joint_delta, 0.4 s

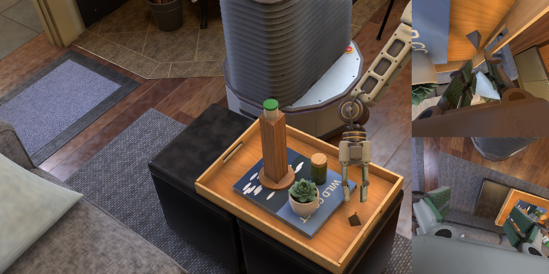R joints 113 31 -90 100 -69 97 -109, 506 -37 854, 0 0 -100, 0 100 0, 112. L joints 90 73 -128 87 10 -38 111, 652 650 499, 70 45 -56, -54 84 -1, 30. Torso joints 27. Camera 1507 1053 1704, -47 -53 -71, -64 76 -14

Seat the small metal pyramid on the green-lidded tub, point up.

R499500499501499499500500 L484493516481504510495500 T501
